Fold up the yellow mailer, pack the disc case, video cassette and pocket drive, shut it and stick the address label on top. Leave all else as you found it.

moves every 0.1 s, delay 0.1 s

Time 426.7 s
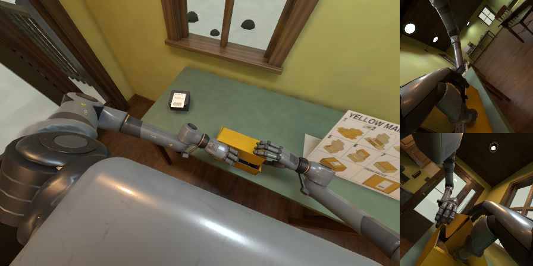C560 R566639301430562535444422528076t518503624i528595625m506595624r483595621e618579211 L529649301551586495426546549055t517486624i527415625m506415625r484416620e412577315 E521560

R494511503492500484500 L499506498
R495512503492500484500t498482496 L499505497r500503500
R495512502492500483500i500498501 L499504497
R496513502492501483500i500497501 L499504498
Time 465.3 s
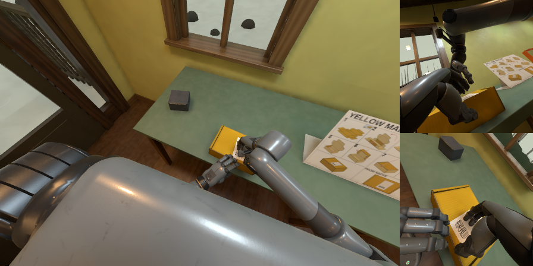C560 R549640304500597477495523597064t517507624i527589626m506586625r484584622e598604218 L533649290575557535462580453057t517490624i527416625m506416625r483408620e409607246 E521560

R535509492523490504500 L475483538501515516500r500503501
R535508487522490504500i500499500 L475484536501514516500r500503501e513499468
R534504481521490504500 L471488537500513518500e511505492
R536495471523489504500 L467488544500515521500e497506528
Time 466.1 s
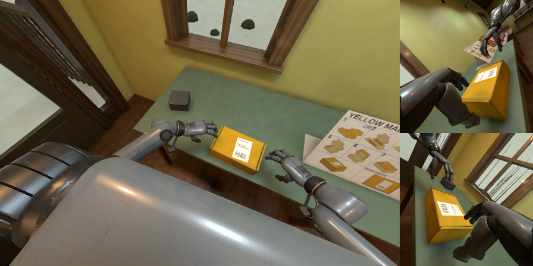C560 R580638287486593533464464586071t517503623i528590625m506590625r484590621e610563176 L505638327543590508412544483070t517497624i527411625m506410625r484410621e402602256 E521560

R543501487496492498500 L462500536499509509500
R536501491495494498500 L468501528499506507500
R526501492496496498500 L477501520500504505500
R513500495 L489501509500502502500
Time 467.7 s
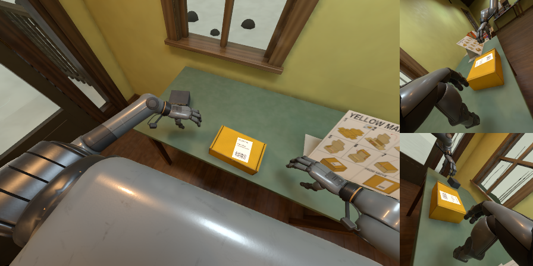C560 R599638280485595527453470583071t517503623i528590625m506590625r484590621e618537187 L487638342531595502405531495070t517497624i527411625m506410625r484410621e395594274 E521560

hold
hold
hold
hold
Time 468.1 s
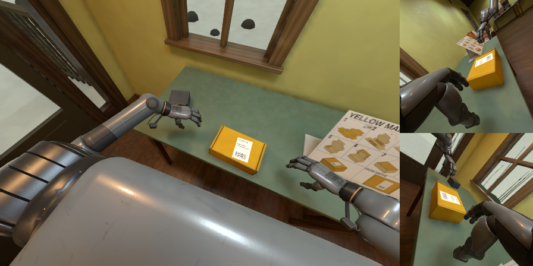C560 R599638281485595527453469583071t517503623i528590625m506590625r484590621e618537188 L487638342531595502405531495070t517497624i527411625m506410625r484410621e395594274 E521560

done
